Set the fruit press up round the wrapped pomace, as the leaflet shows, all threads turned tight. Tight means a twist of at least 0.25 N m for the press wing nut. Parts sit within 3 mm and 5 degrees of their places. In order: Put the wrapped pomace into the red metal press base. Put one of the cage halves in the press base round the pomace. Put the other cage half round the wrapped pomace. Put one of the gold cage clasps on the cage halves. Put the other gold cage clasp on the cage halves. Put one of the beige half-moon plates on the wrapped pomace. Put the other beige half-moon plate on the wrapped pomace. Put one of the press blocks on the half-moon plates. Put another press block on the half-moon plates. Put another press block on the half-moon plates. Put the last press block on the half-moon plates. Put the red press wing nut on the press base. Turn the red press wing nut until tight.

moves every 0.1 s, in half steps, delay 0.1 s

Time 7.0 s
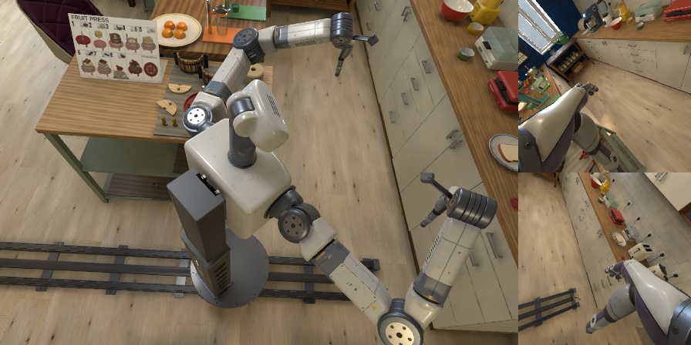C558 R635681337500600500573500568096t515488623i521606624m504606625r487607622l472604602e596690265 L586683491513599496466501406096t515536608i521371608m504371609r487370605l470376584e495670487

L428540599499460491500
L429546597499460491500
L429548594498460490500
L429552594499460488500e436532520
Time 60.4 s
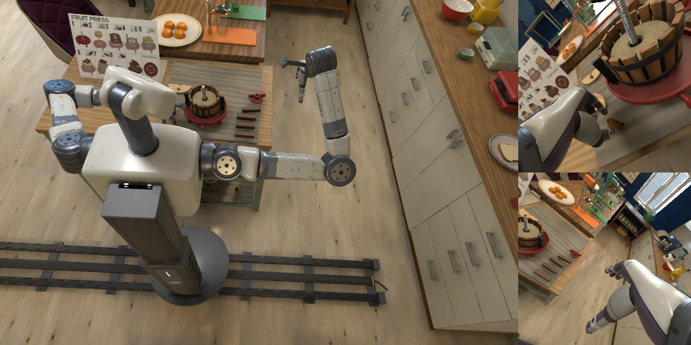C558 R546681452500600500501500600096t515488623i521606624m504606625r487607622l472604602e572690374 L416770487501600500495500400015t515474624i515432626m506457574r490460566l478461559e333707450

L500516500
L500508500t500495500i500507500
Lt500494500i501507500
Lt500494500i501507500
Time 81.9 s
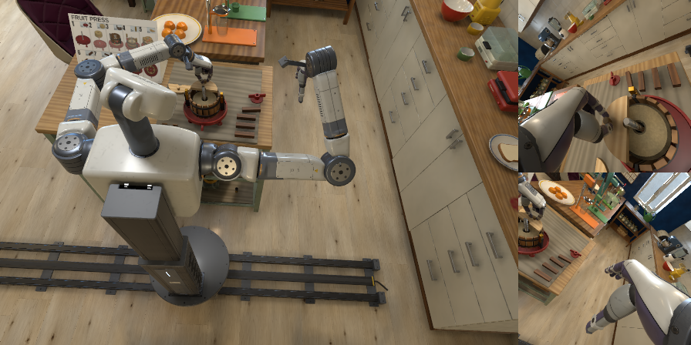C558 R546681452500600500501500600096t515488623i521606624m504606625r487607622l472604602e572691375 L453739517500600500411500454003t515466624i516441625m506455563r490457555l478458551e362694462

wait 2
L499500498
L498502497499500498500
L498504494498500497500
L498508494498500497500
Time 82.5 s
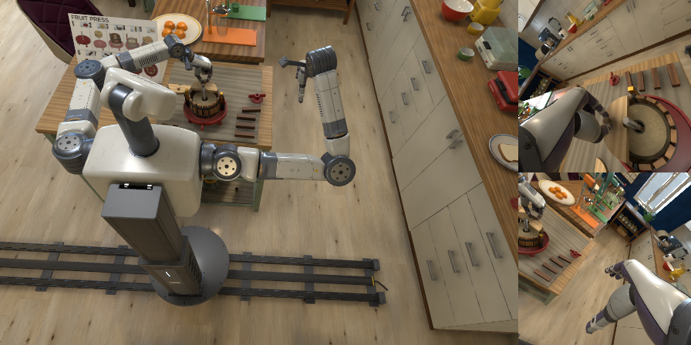C558 R546681452500600500501500600096t515488623i521606624m504606625r487607622l472604602e572691375 L452740516501600499411501454003t515466624i516441625m506455563r490457555l478458551e361695462

L500512493498500497500
L499516496498500497500
L499518498
L499520498e497504500
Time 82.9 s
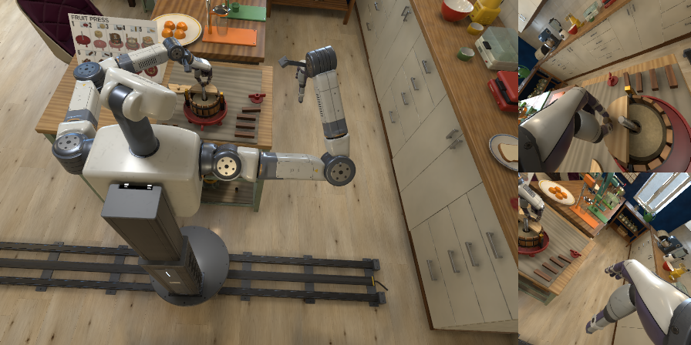C558 R546681452500600500501500600096t515488623i521606624m504606625r487607622l472604602e572691375 L452742515503600498411502454003t515466624i516441625m506455563r490457555l478458551e360697462

L500524500
L500524500
L500522500
L500520500
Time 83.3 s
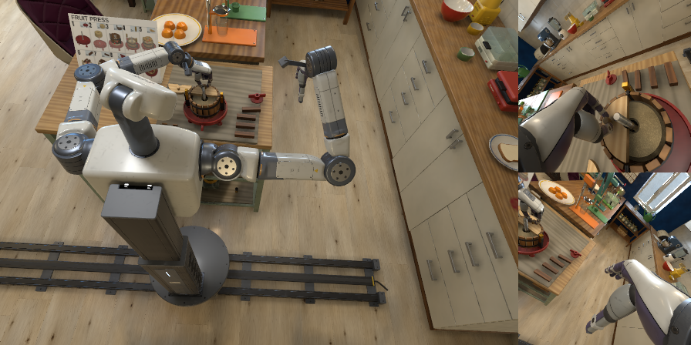C558 R546681452500600500501500600096t515488623i521606624m504606625r487607622l472604602e572691375 L452747515503600498411502454003t515466624i516441625m506455563r490457555l478458551e360699462

L500514500
L500508500
L500502500
hold
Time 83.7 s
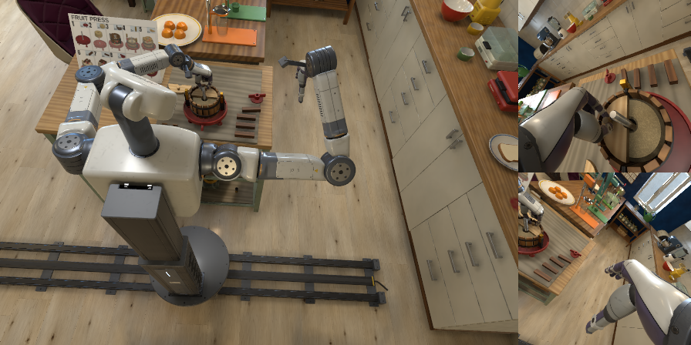C558 R546681452500600500501500600096t515488623i521606624m504606625r487607622l472604602e572691375 L452749515503600498411502454003t515466624i516441625m506455563r490457555l478458551e360700462

hold
Lt501495499i501505499
Lt500501500i500501500
L500498500t500502500i500498500
Lt500504500i499496500
Lt500508500i499491500m500500502r500501502l500501501
Li499492500m500499504r500502506l500500503
Lt500505500m500501504r500501504l500501503
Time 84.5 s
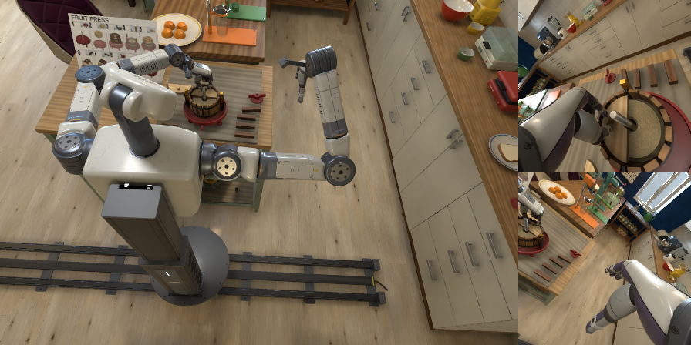C558 R546681452500600500501500600096t515488623i521606624m504606625r487607622l472604602e572691375 L452749515503600498411502454012t515472624i515434626m506455564r490457556l478459551e360700462

Li500499500m500501507r500503504l501502506
Lr500501505
L500496500m500499504l500500503
L500492500m500500502l500500502
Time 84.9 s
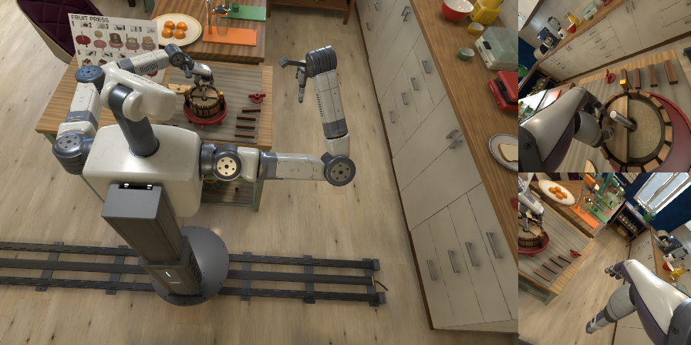C558 R546681452500600500501500600096t515488623i521606624m504606625r487607622l472604602e572691375 L452749515503600498411502454016t515475624i515431626m507456570r490460562l479461557e360700462

L497484502502502499500m500500502r500500502
L494476509503502500500m500501503
L483472524504506502500t500499500m500500502
L467476543508512504500l501500501
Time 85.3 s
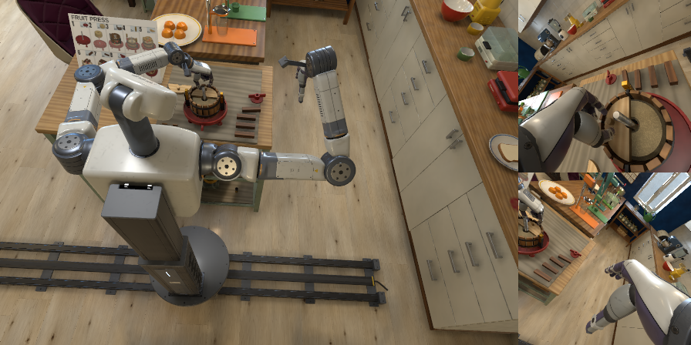C558 R546681452500600500501500600096t515488623i521606624m504606625r487607622l472604602e572691375 L452745516503600499411502455016t515475624i515431626m507456574r490460566l478461559e360698462

L448494561512520506500
L429514577517526507500
L417536583520528508500
L410554578522530507500e497526495
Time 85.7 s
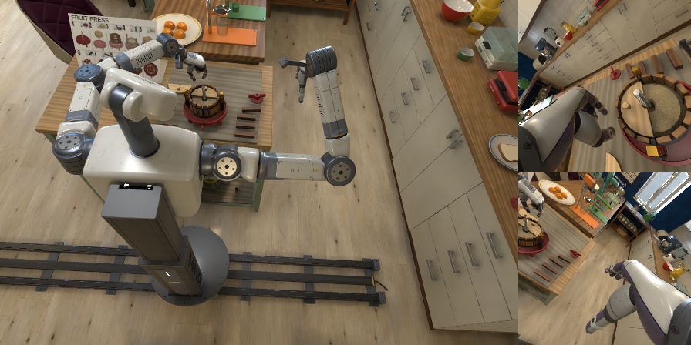C558 R546681452500600500501500600096t515488623i521606624m504606625r487607622l472604602e572691375 L442744527500600506406502466015t515474624i515432626m507456574r490460566l479461560e360699462

L410572563522532507500
L411584550525532504500
L420590536525530504500
L431588524522528504500
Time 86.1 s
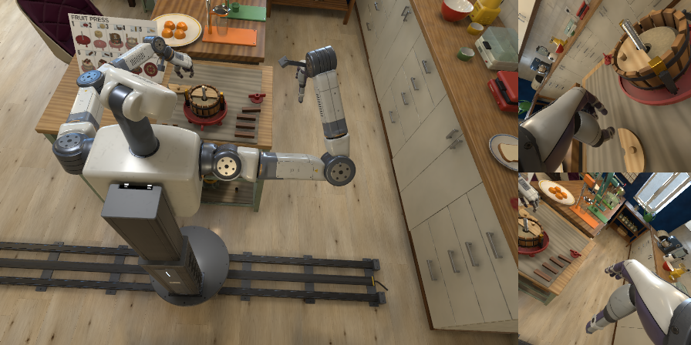C558 R546681452500600500501500600096t515488623i521606624m504606625r487607622l472604602e572691375 L424757541498598521401501487015t515474624i515432626m507456574r490460566l479461560e360706461

L450574513517524503500
L467554506513516501500
L484528502507510500500
hold
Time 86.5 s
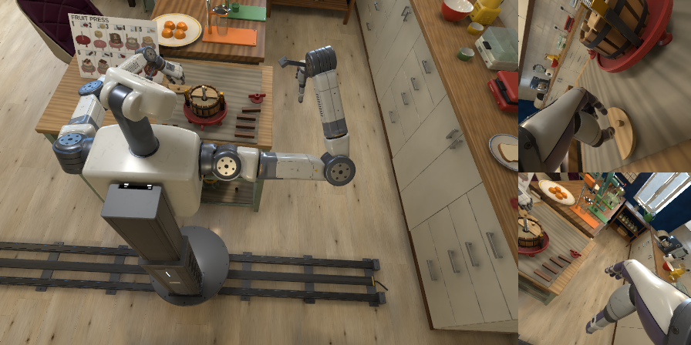C558 R546681452500600500501500600096t515488623i521606624m504606625r487607622l472604602e572691375 L413772544502594534400500504015t515474624i515432626m507456574r490460566l479461560e358716458

hold
L500500500
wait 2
L500502500
L500506500
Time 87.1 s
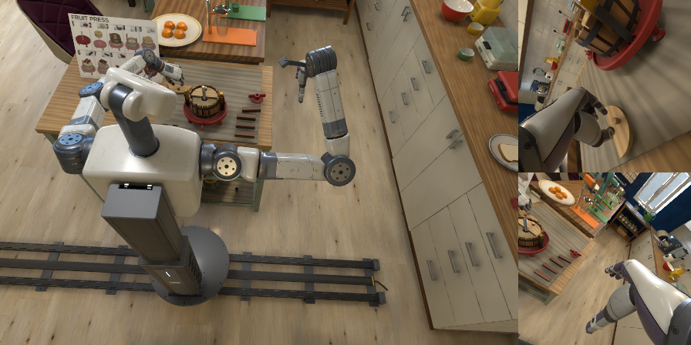C558 R546681452500600500501500600096t515488623i521606624m504606625r487607622l472604602e572691375 L412773544502594534400500505015t515474624i515432626m507456574r490460566l479461560e358716458

L500514500
L501522502
L501526502
L500526500t500496500i501507500
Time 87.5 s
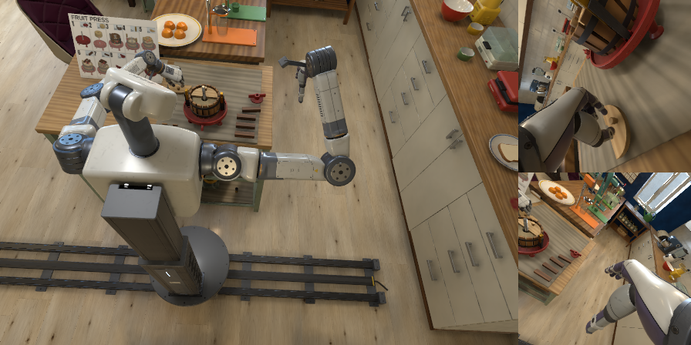C558 R546681452500600500501500600096t515488623i521606624m504606625r487607622l472604602e572691375 L413776544502594534400500505015t515474624i515432626m507456574r490460566l479461560e359717458

L499520498
L500510500t500496500i501507499
Lt500496500i500507499
Lt500496500i500506500
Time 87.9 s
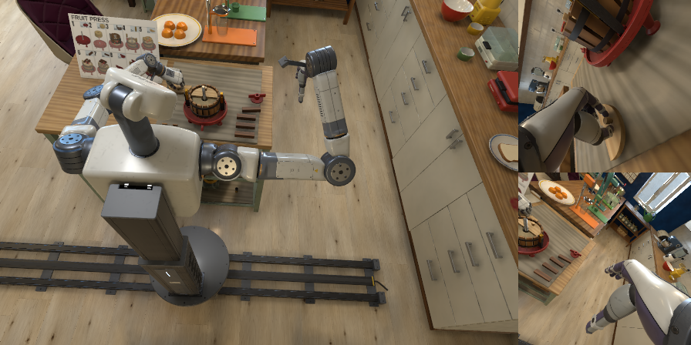C558 R546681452500600500501500600096t515488623i521606624m504606625r487607622l472604602e572691375 L412780544502594534400500505008t515470624i516439625m507456574r490460566l479461560e361719458

L500500500t500496500i500504500
Lt500499500i500501500
Lt500495499i501505498m500500499r500500499l500500499
Lt501491497i502509496m500500497r500500497l500500497
Li502510496
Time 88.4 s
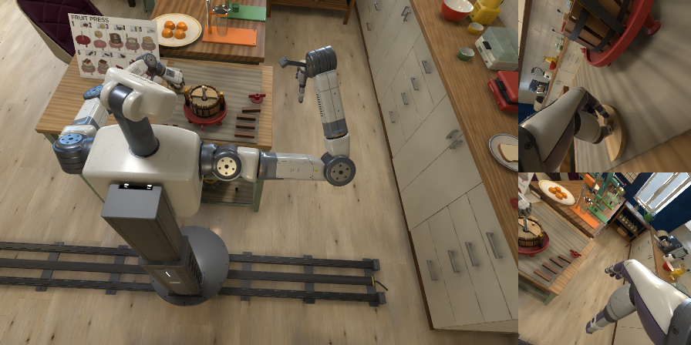C558 R546681452500600500501500600096t515488623i521606624m504606625r487607622l472604602e572691375 L412780544502594534400500505004t515468624i516442625m507456573r490460565l479461559e361719458

L500498500t501489497i502510497m500500497r500500497
L500494500i501510497m500500497r500500497l501500498
L500482500m500500497l501499498
L500464500m500500497r500500497l501499498
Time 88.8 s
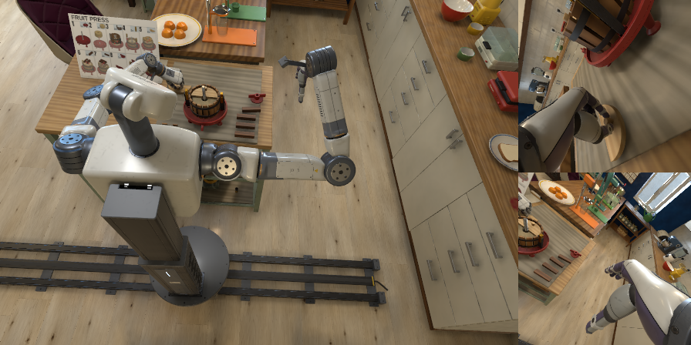C558 R546681452500600500501500600096t515488623i521606624m504606625r487607622l472604602e572691375 L412779544502594534400500505003t516467624i516442625m507456570r490460562l479460556e361718458

L499442496m500500497r500500497l500500498e467472501
L498424487e450464498
L495412472m500500497r500499497l500500498e434462493
L492406454500500500500e418460484
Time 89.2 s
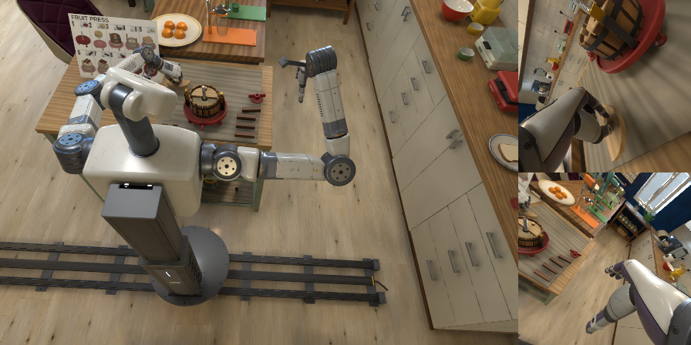C558 R546681452500600500501500600096t515488623i521606624m504606625r487607622l472604602e572691375 L412765542502594534400500505003t516467624i516442625m507456566r491460558l479460553e352712457

L491406435m500500497l500499498
L496410422
L504416412m500499498r499499499l500499499
L515422406
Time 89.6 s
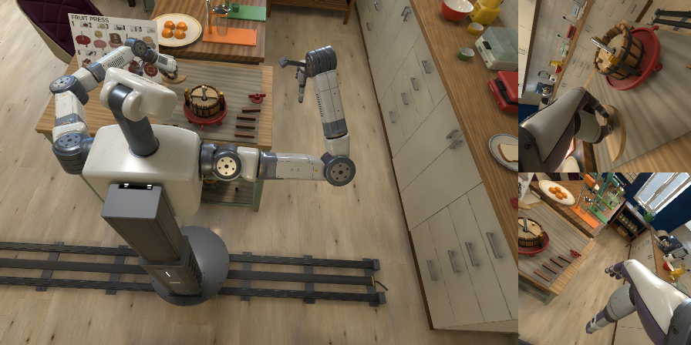C558 R546681452500600500501500600096t515488623i521606624m504606625r487607622l472604602e572691375 L411749530502594535400500505003t516467624i516442625m507456564r491459557l479459552e339706454

L526432401e452460480
L539440399r500498499
L549452399
L559462400
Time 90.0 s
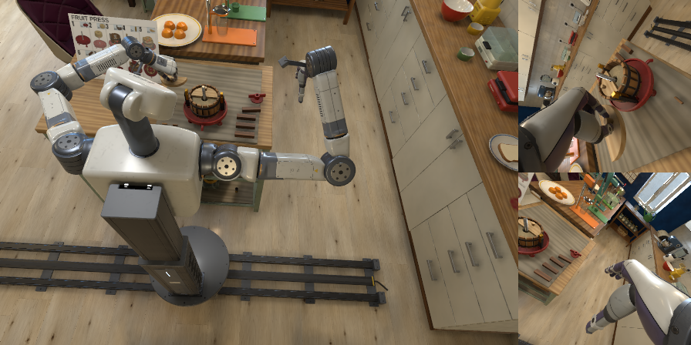C558 R546681452500600500501500600096t515488623i521606624m504606625r487607622l472604602e572691375 L419734508502594535400500505004t516467624i516442625m507455563r490457556l478459551e328698449

L570474404
L582484411
L592494426498498501500
L599502445e566488534
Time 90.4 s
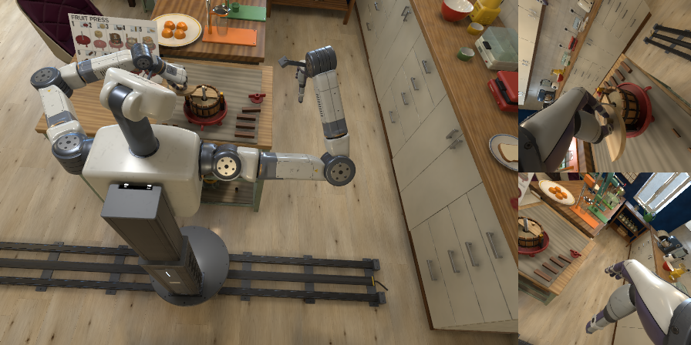C558 R546681452500600500501500600096t515488623i521606624m504606625r487607622l472604602e572691375 L432731492502594535400500505004t516467624i516442625m507455563r490457556l478459551e330695451

L594512470e576492535
L578526499e568504528
L552534522
L529532534
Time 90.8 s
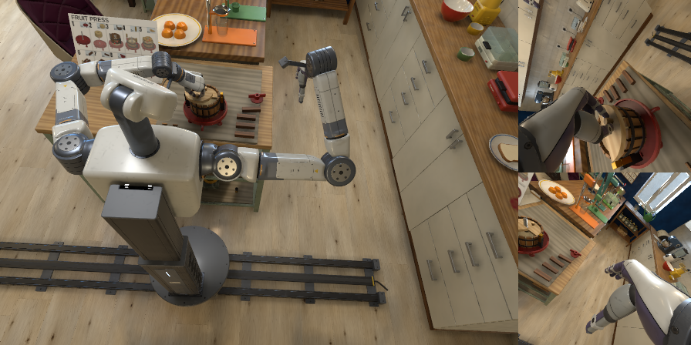C558 R547681452500600500501500600096t515488623i521606624m504606625r487607622l472604602e572691375 L450735489500594534400499504004t516467624i516442625m507455563r490457556l478459551e346695458

L512528531
L501520519
L500510510
hold
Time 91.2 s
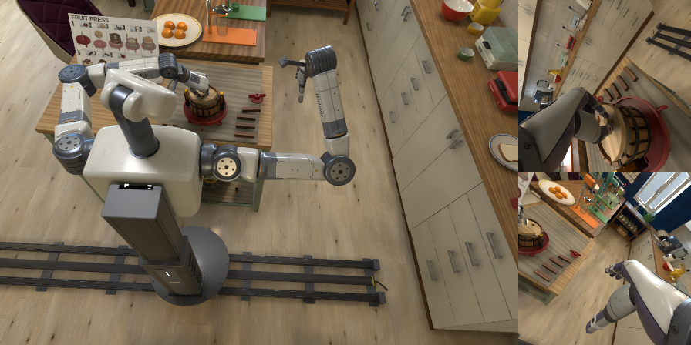C558 R546681452500600500501500600096t515488623i521606624m504606625r487607622l472604602e572691376 L451739493501594534400499504004t516467624i516442625m507455563r490457556l478459551e348698459

hold
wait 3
L500500500502500499500
L501502502
L501506504504500499500
